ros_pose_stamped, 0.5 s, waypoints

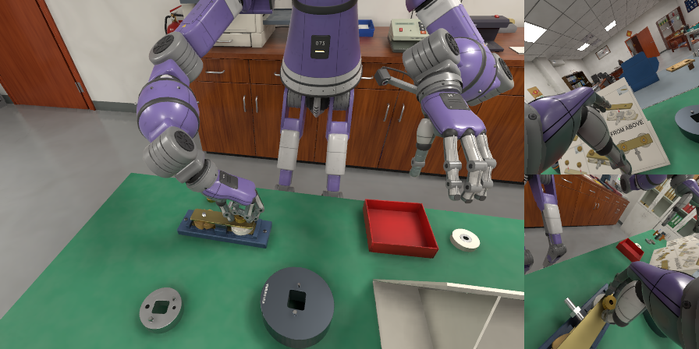R 521 -122 61, 0 -2 -100, -30 95 -2, 25, tips 15 26 124, 24 66 125, 7 66 126, -10 43 56. L 531 218 227, 43 2 -90, -88 -22 -42, 96, tips 15 12 123, 21 -106 124, 4 -106 125, -13 -107 122. Base. Camera 912 40 534, -74 -20 -65, -22 97 -5
right_pose: {position: {x: 0.5215, y: -0.1221, z: 0.0613}, orientation: {x: 0.152, y: -0.988, z: 0.008, w: 0.003}}
right_gripper: {position: 0.0247}
right_thumb: {thumb_x: 0.0148, thumb_y: 0.0259, thumb_z: 0.1245}
right_index: {index_x: 0.0241, index_y: 0.0657, index_z: 0.1250}
right_middle: {middle_x: 0.0066, middle_y: 0.0656, middle_z: 0.1258}
right_ring: {ring_x: -0.0098, ring_y: 0.0428, ring_z: 0.0559}
left_pose: {position: {x: 0.5308, y: 0.2178, z: 0.2272}, orientation: {x: -0.763, y: 0.608, z: -0.165, w: 0.142}}
left_gripper: {position: 0.0960}
left_thumb: {thumb_x: 0.0151, thumb_y: 0.0120, thumb_z: 0.1231}
left_index: {index_x: 0.0211, index_y: -0.1057, index_z: 0.1242}
left_middle: {middle_x: 0.0040, middle_y: -0.1062, middle_z: 0.1253}
left_ring: {ring_x: -0.0125, ring_y: -0.1069, ring_z: 0.1215}
base: {forward: 0.0000, left: 0.0000, turn_left: 0.000}

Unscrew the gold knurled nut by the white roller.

right_pose: {position: {x: 0.5212, y: -0.1220, z: 0.0623}, orientation: {x: -0.330, y: -0.944, z: 0.005, w: -0.002}}
right_gripper: {position: 0.0344}
right_thumb: {thumb_x: 0.0152, thumb_y: 0.0221, thumb_z: 0.1244}
right_index: {index_x: 0.0242, index_y: 0.0712, index_z: 0.1250}
right_middle: {middle_x: 0.0065, middle_y: 0.0717, middle_z: 0.1254}
right_ring: {ring_x: -0.0098, ring_y: 0.0402, ring_z: 0.0647}
left_pose: {position: {x: 0.5306, y: 0.2175, z: 0.2275}, orientation: {x: -0.764, y: 0.608, z: -0.165, w: 0.143}}
left_thumb: {thumb_x: 0.0150, thumb_y: 0.0120, thumb_z: 0.1231}
left_ring: {ring_x: -0.0126, ring_y: -0.1069, ring_z: 0.1215}
